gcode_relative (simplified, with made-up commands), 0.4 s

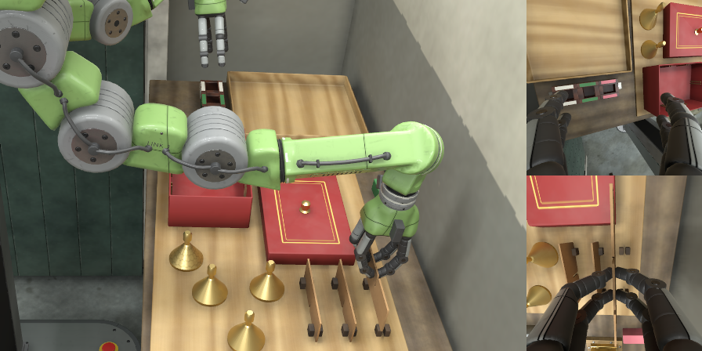R 634 -196 885, -5 1 -100, 100 -1 -5, 0, tips 18 -6 145, 18 6 146, -18 6 146, -18 -6 146. L 378 396 959, 14 -28 -95, -12 -96 27, 126, tips 18 74 147, 18 -74 147, -18 -74 147, -18 74 147. Base. Camera 262 -1077 1762, 14 78 -61, 99 -9 11

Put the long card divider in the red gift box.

T1 G91 G1 X-59.3 Y67.6 Z24.8 A0.2 B-0.6 C0.0 S0.0
T1 M100 (ring) 0.0 -0.7 1.3
T2 G91 G1 X-0.2 Y0.3 Z-0.1
